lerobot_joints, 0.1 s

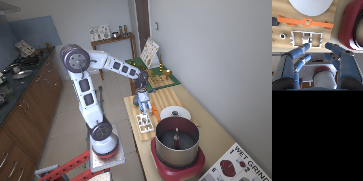R joints -18 -4 135 -7 51 108, 592 74 184, 1 -10 -100, 7 -99 10, 41, tips 18 -29 147, 18 28 147, -18 29 146, -18 -28 146. Torso joints 402. Base. Camera 419 -671 870, 14 81 -56, 96 -25 -12
{"j1.pos": -18.0, "j2.pos": -4.4, "j3.pos": 134.8, "j4.pos": -7.2, "j5.pos": 50.8, "j6.pos": 108.4, "grip.pos": 32, "thumb_x.pos": 18.3, "thumb_y.pos": -28.6, "thumb_z.pos": 146.8, "index_x.pos": 18.4, "index_y.pos": 27.9, "index_z.pos": 146.6, "middle_x.pos": -18.4, "middle_y.pos": 28.6, "middle_z.pos": 146.5, "ring_x.pos": -18.4, "ring_y.pos": -28.3, "ring_z.pos": 146.4, "t1.pos": 402.1, "forward.pos": 0.0, "left.pos": 0.0, "turn_left.pos": 0.0}

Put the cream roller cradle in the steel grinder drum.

{"j1.pos": -20.9, "j2.pos": -1.7, "j3.pos": 136.6, "j4.pos": -2.5, "j5.pos": 45.5, "j6.pos": 112.8, "grip.pos": 32, "thumb_x.pos": 18.3, "thumb_y.pos": -28.4, "thumb_z.pos": 146.4, "index_x.pos": 18.4, "index_y.pos": 28.0, "index_z.pos": 146.4, "middle_x.pos": -18.4, "middle_y.pos": 28.7, "middle_z.pos": 146.4, "ring_x.pos": -18.4, "ring_y.pos": -28.5, "ring_z.pos": 146.2, "t1.pos": 402.1, "forward.pos": 0.0, "left.pos": 0.0, "turn_left.pos": 0.0}
